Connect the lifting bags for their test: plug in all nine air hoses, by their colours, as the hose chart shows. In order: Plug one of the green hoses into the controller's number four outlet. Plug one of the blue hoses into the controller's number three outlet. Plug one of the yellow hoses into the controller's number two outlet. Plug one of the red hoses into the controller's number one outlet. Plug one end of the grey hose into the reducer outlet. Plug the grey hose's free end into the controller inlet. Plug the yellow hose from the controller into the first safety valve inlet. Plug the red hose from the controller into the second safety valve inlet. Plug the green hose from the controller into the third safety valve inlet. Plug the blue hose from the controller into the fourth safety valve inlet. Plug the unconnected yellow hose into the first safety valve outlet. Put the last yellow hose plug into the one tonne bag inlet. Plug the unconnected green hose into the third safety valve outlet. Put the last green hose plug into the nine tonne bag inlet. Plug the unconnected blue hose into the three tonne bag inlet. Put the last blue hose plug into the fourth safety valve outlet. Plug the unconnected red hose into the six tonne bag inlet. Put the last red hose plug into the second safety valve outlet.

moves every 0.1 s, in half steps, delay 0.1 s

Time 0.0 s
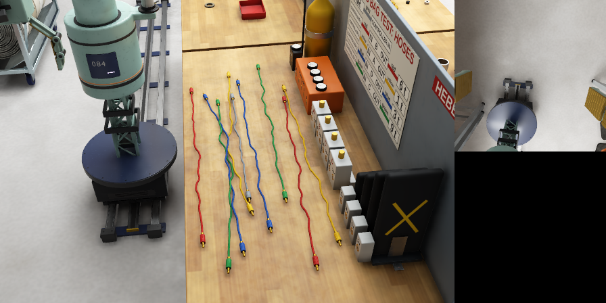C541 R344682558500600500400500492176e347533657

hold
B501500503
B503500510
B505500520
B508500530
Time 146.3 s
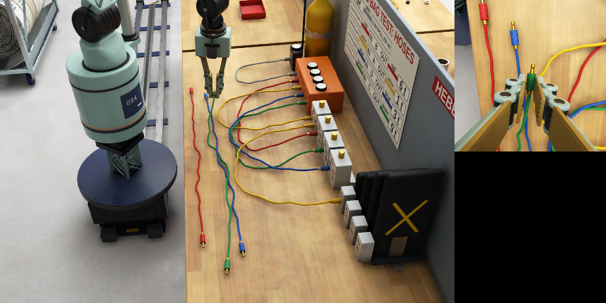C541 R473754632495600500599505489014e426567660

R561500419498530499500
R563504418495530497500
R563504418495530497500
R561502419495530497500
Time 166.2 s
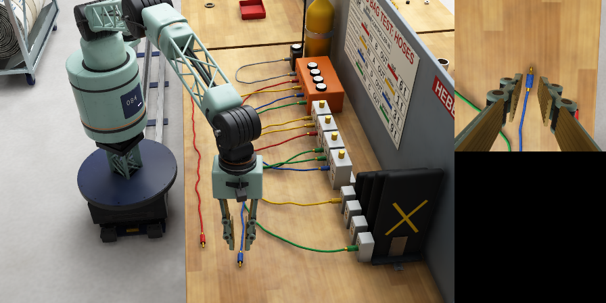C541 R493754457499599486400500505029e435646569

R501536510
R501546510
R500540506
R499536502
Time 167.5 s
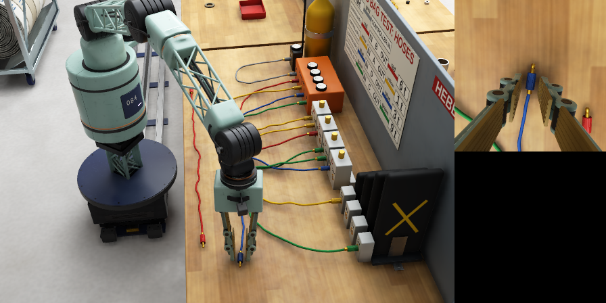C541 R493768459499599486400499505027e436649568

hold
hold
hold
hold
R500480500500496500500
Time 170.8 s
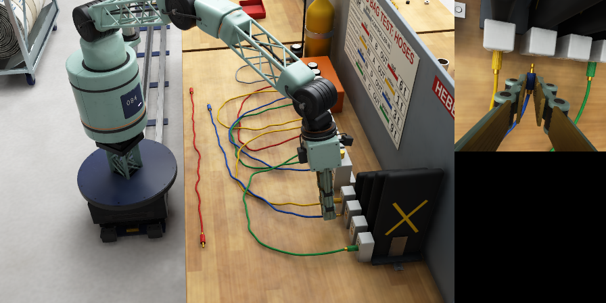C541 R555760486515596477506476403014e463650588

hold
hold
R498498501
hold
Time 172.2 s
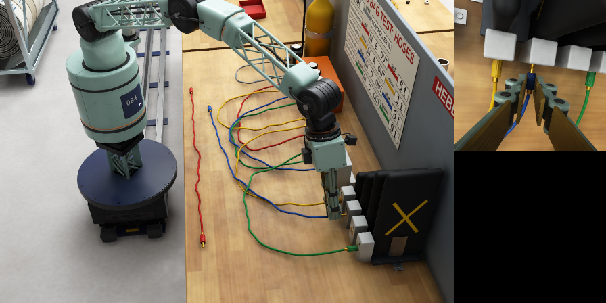C541 R558760486515596477508476403014e465653588

R525502505
R526502504
R526502503
R524502503
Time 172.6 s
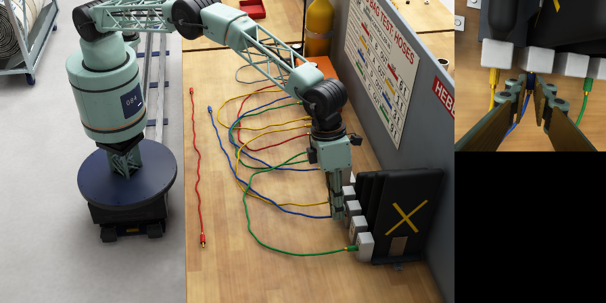C541 R561760486514596477508476403014e467658588

R518502503
R505500503
R498500501
R496500501
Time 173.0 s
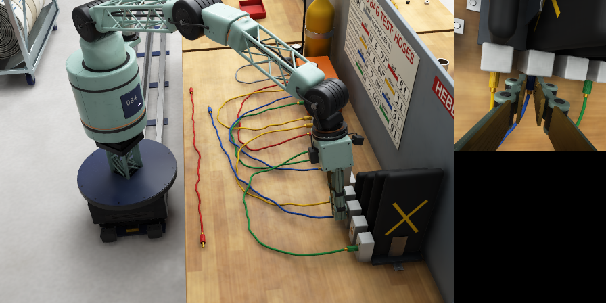C541 R562760486515596476508475403014e468658588

R497500503
hold
hold
R499500502502498501514
hold
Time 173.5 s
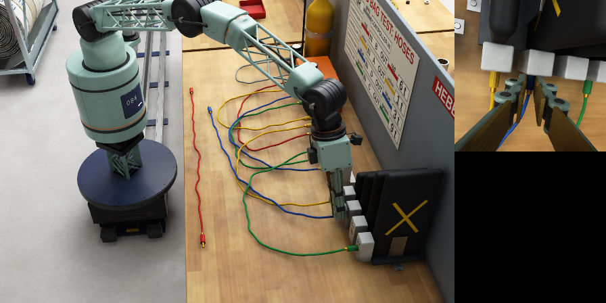C541 R562760486516596476507475403014e467656588

hold
hold
hold
hold
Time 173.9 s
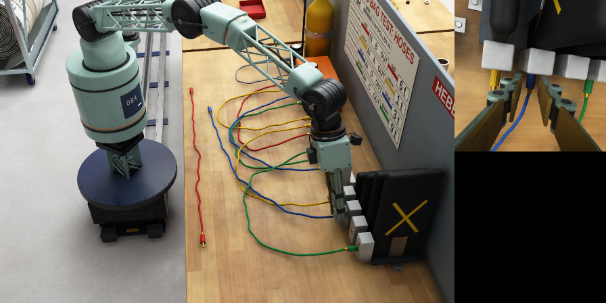C541 R562760486516596477508476403028e467657588

R495490504
R488472508
R474454518500494500500
R459448538501484502500
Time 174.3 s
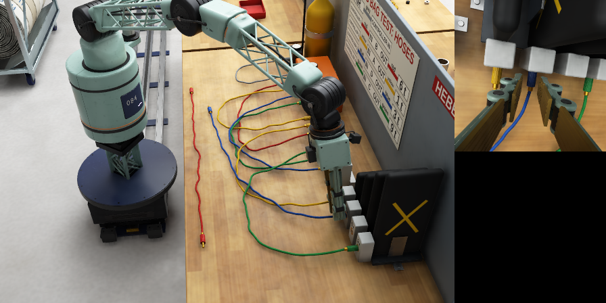C541 R560758487516596477508476403028e466653589

R448454556503476503500
R442470572506474505500
R441488581506474506500
R441498587506474506500
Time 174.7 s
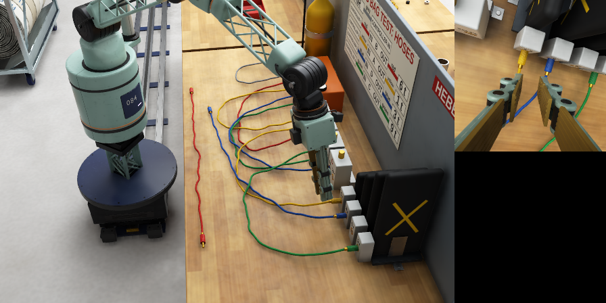C541 R549749501519596480526476406028e455624598

R443502588506474506500
R443504586509474508500
R443504586509474508500
R443506586509474508500
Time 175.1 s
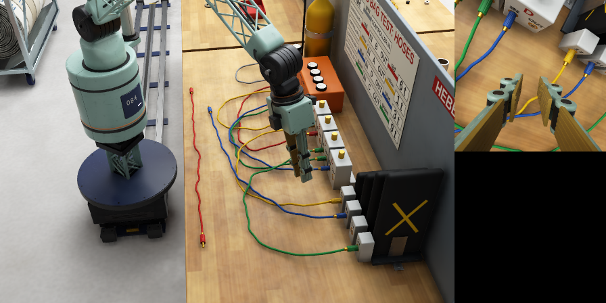C541 R536749520519597485544478413028e447607607

R443504588509472508500
R445504586509472508500
R445504586507474508500
R445506588507474508500
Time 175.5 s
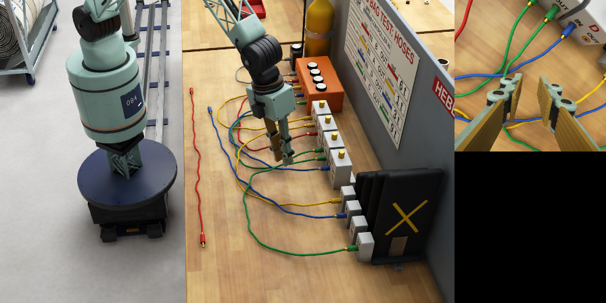C541 R525750537519598490560481422028e442598613

R445506588509474508500
R443504586509474508500
R443504586509472508500
R445504586507472508500
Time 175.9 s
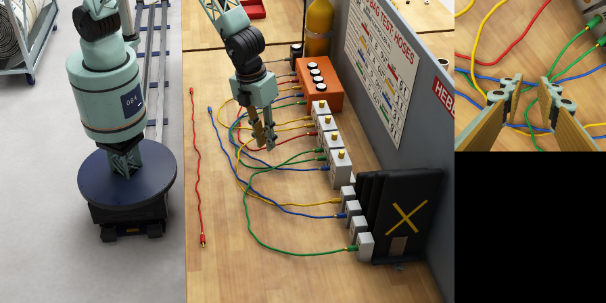C541 R513751556517598496574484435028e436589621

R445506586507474508500
R445506586508474506500
R445506586508472506500
R445504588507472508500
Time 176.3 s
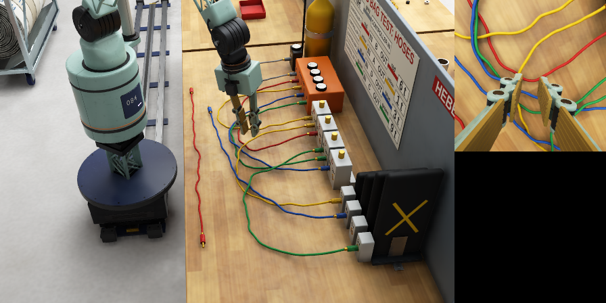C541 R501752575514599501586488451028e431581629

R445504588507474508500
R445504586506474506500
R445506586508474506500
R447506585509472508500
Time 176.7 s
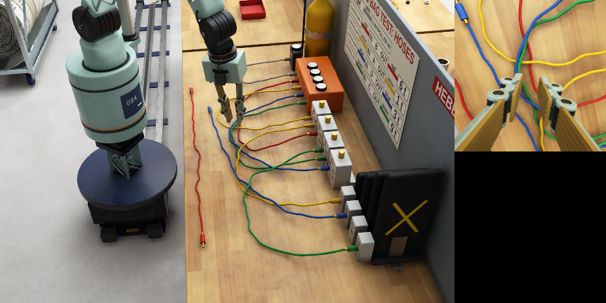C541 R488753594511599505595491469028e426574637

R445506586507472508500
R445504586506474506500
R448504583506474506500
R454504575506474506500
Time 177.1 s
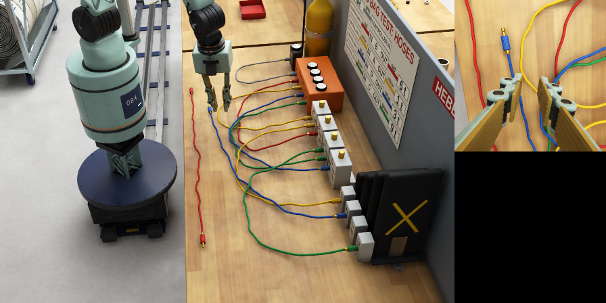C541 R476754613506599509599495489028e422569645

R460504562507474508500
R470502547507472508500
R482502531506476506500
R491502517506484505500
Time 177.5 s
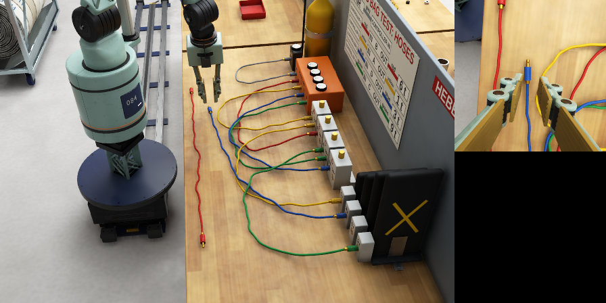C541 R467754627500599511600499509028e421567651

R496502507505492503500
hold
hold
hold
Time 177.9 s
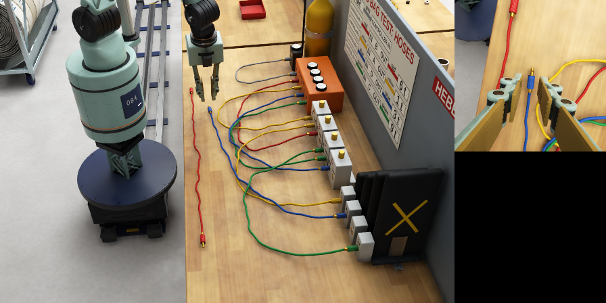C541 R466754630498599513599500517028e422567651

R501518496500498500497
R501536491
R501546489500498500500
R500542494
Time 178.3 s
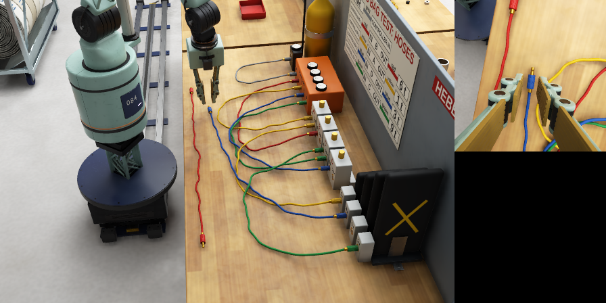C541 R466758629497599514598500518025e425569649

R501536498
R501530498
R500520500
R500512500
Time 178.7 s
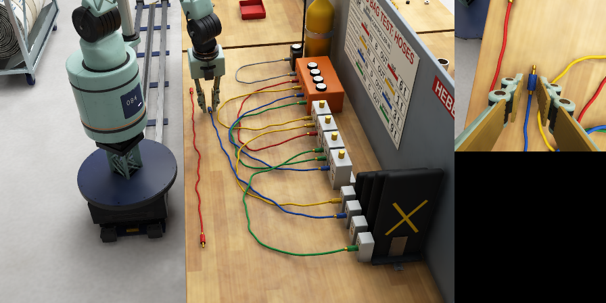C541 R466767628497599514598500518025e431574643

hold
R500500500500500500500
hold
R500500500500500500475
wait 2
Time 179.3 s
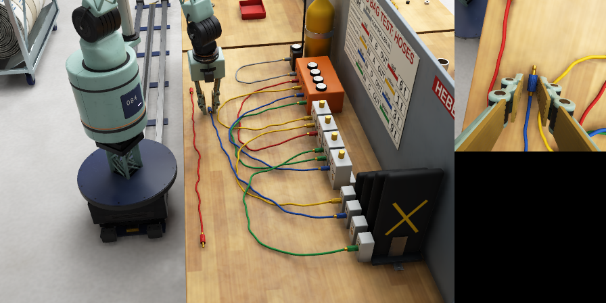C541 R466768628497599514598500518025e432575643

hold
hold
hold
hold
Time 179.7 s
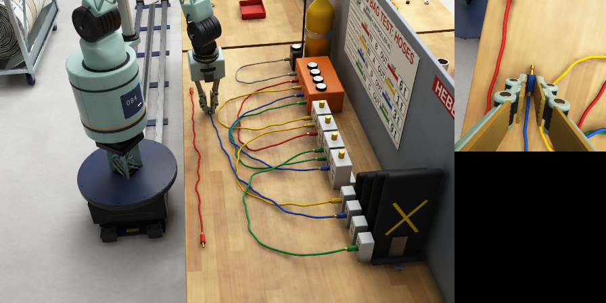C541 R466768628497599514598500518014e432575643

hold
R500478500500504500500
R501456498500508500500
R512438484500516500500
R527438465501526502500
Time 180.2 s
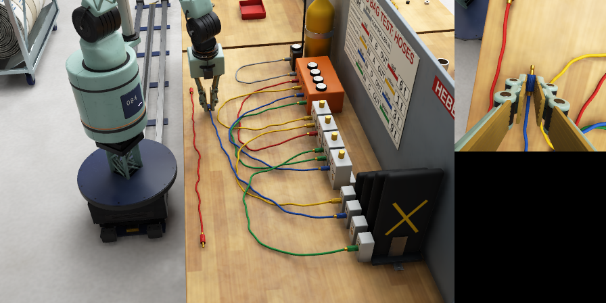C541 R466763627498599513599500515013e428572645

R542452439502532501500
R559476419500534500500
R565494411500534500500
R567500411498532499500
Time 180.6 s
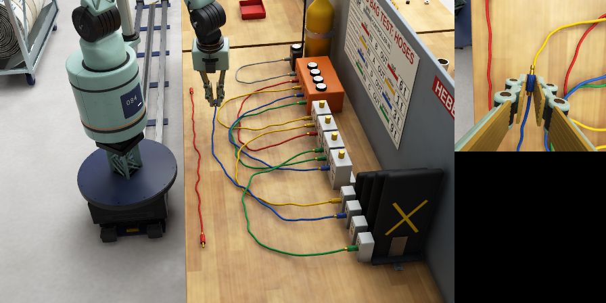C541 R475753615500599514600501493013e424571644

R566504409497532497500
R566504409497534497500
R564504409497534497500
R566504409495534497500
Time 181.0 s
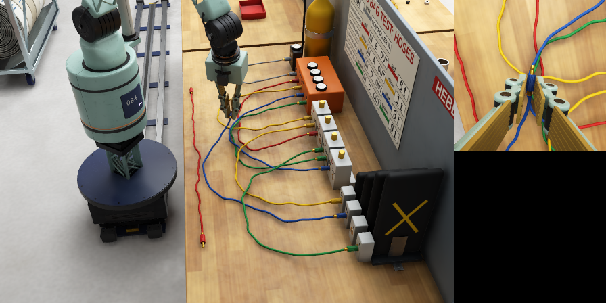C541 R489753596503599515595502469013e430578633

R566504409495534497500
R566502409497534497500
R567502411497534497500
R567504411495534497500
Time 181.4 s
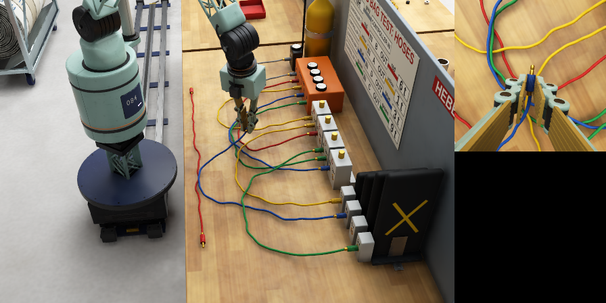C541 R503753576506599513584502446013e436587623

R567506411495532497500
R566504409494532495500
R566504409496534495500
R564504409496534495500
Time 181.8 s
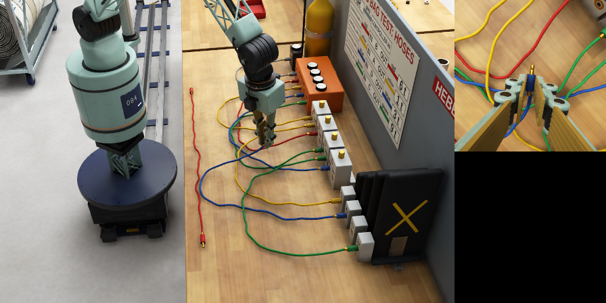C541 R517753556508599511568503427013e443599614

R566506409495534497500
R567506413495534497500
R573510417495534497500
R577514424494534495500
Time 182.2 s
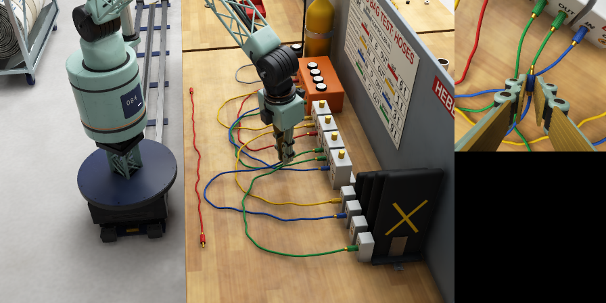C541 R531754537510599508547503412013e450613604

R579522444494534495500
R572526468494532495500
R557524487494530495500
R541518498496528495500
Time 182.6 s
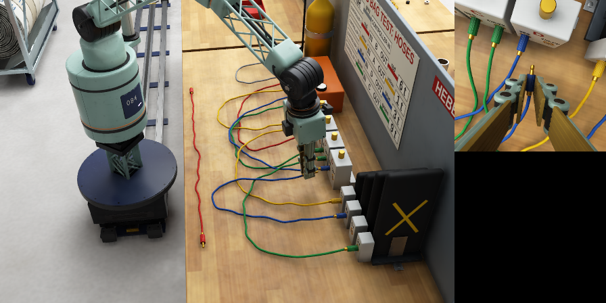C541 R548758524512599504521502402013e461631598

R524512503497520497500
R513508502499510498500
R504502501499504498500
hold
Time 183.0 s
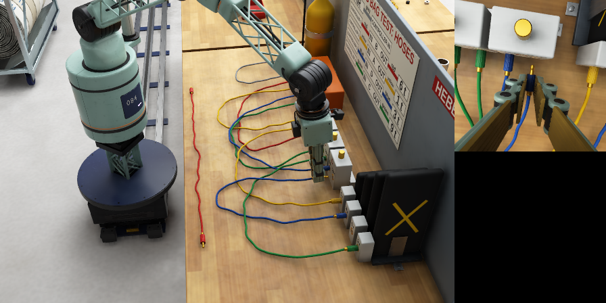C541 R553760524513599501509500400013e462632599

R501500502
hold
hold
hold
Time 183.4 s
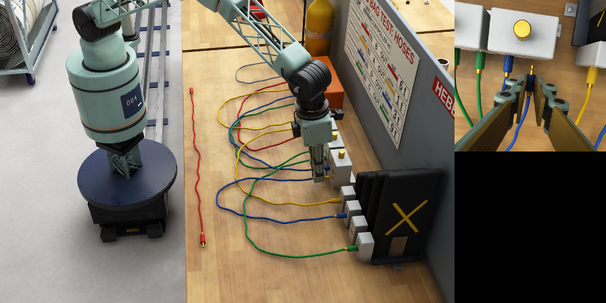C541 R553760524514599501508500400013e462632599

R508500500
R515500502
R520502502
R521500502
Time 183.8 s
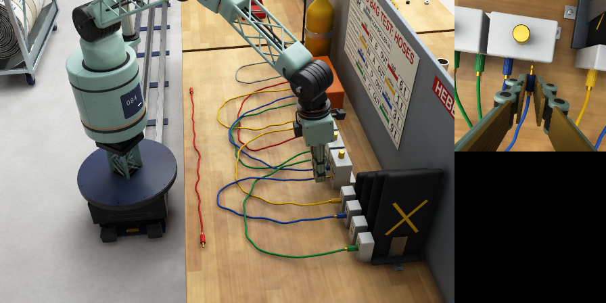C541 R554760525514599501508500400013e463633599

R521502502
R520502504
R516502504
hold
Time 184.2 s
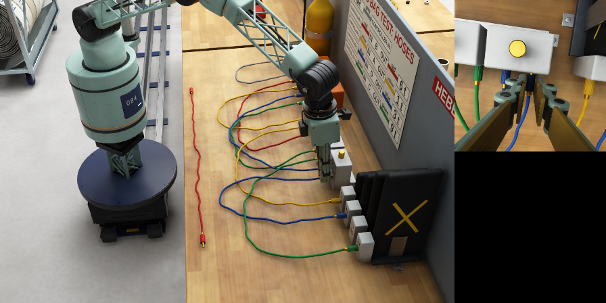C541 R558760524513599501508500400013e466637599

hold
R507502502501500498510
hold
hold
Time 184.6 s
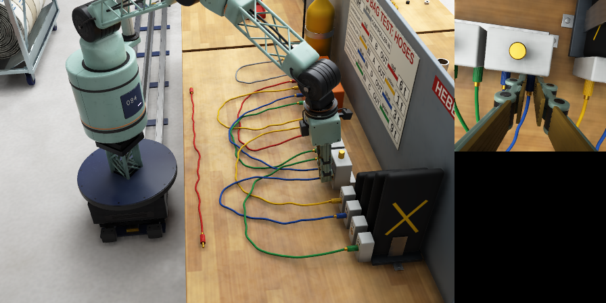C541 R558760524513599501507500400013e465637599

R502502501500498500500
hold
hold
R496500499
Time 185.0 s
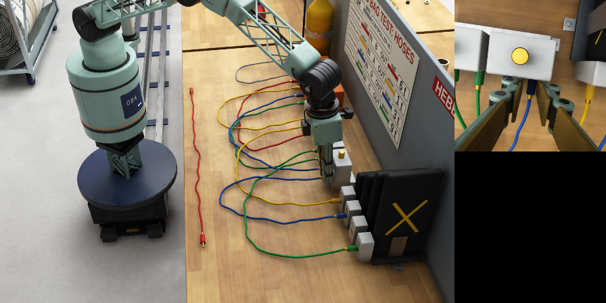C541 R560760525513599501508500400024e466637599

R487502500
R485502498
hold
R498500501
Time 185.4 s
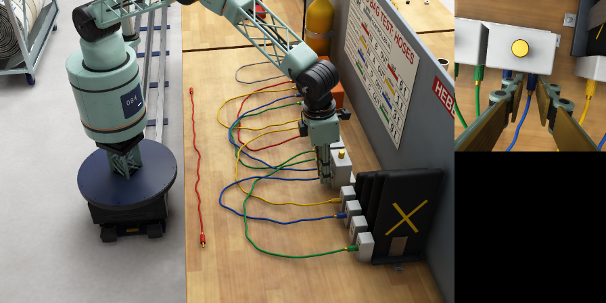C541 R557761525514599501508500400024e465636599

hold
R500500500500500500477
hold
hold
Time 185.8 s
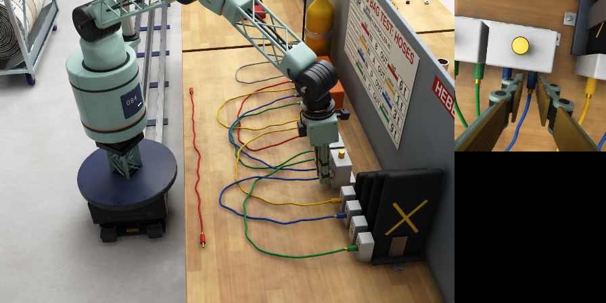C541 R557761525514599501508500400020e464635599

hold
hold
hold
R503500503
R509500503
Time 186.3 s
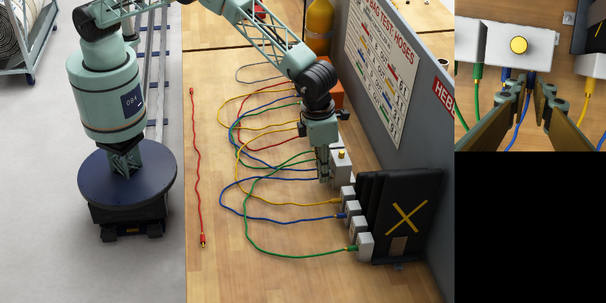C541 R557761524514599501508500400013e464635599

R516500504
R525500505
R526500504
hold
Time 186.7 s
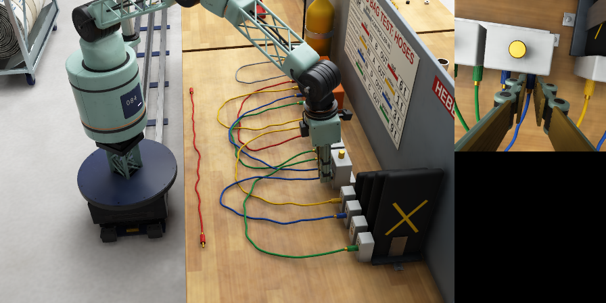C541 R558760524512599501508500400013e466638599

R511500503
R503500503
R499500502
R497500503
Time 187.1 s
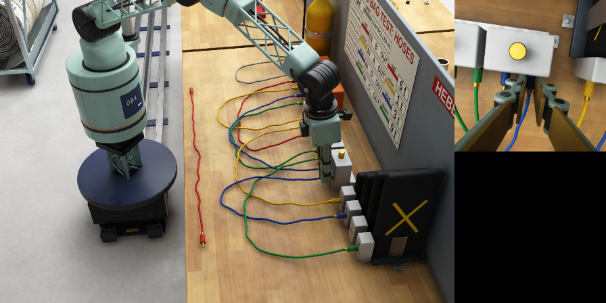C541 R558761524514599500508499400013e465636599

hold
hold
R497500505502498499515
hold
hold
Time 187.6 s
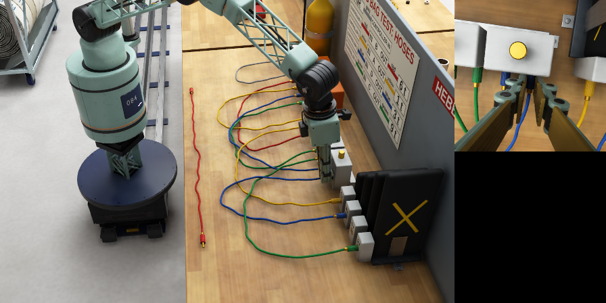C541 R558761524514599501508500400014e465636599

hold
hold
hold
R496490499
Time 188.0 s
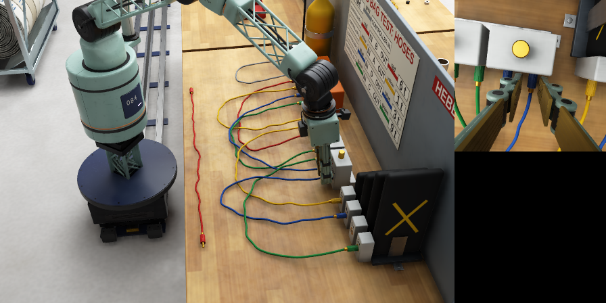C541 R558761525514599501508500400029e465636599

R487470498
R470452492500506500500
R451448484501518502500
R435458472501528502500
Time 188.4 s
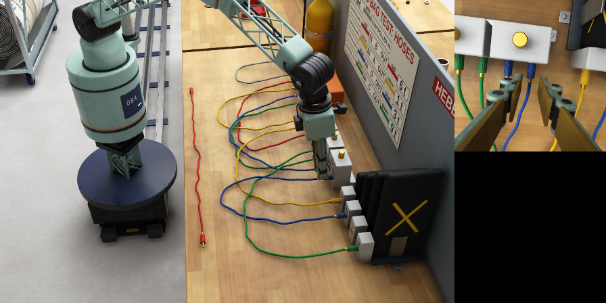C541 R553754524514599500504500400029e462631600

R426474462500534500500
R421490455501536502500
R421500453501538502500
R421506453501538502500
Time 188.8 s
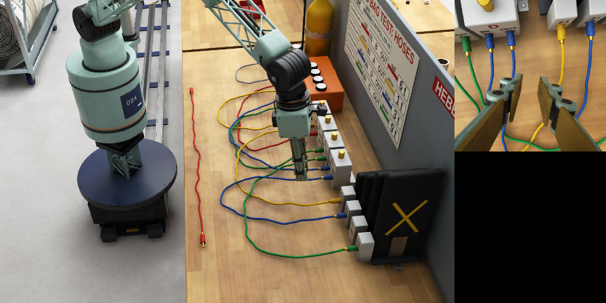C541 R537749515514599497479500402029e452620598

R421506453501536502500
R421504455501536502500
R423506452499538502500
R421506453499538502500
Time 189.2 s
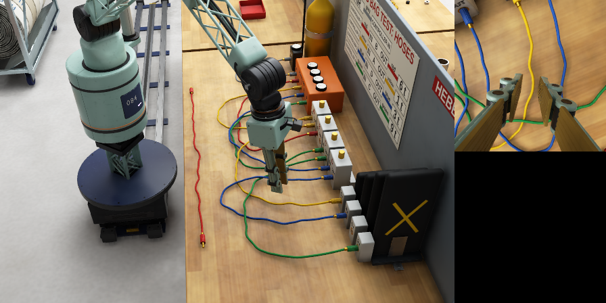C541 R520750505513599494452501412029e443616594

R421506453499536502500
R421506455499536502500
R421506455501536502500
R423506452501538502500
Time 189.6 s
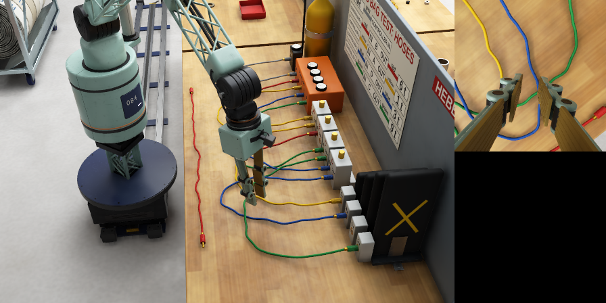C541 R502752495511599490429501429029e434614590

R422506451499538502500
R423506454499536502500
R421506455499536502500
R421506455499536502500
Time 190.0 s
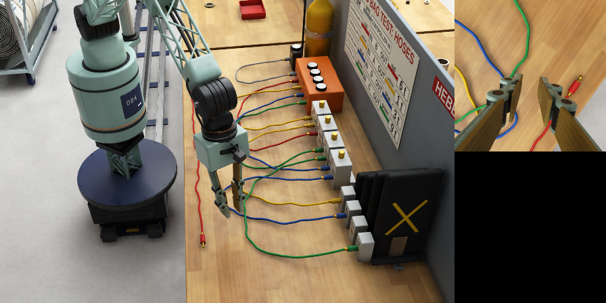C541 R485753485508599488412501452029e426613585

R426506458499538502500
R436504463499536502500
R454504472499532502500
R469502482499526502500
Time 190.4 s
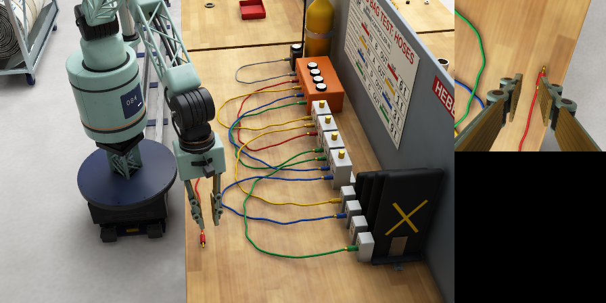C541 R470754476504599487402501478029e419614580

R482502489499518502500
R492500494499510502500
hold
hold
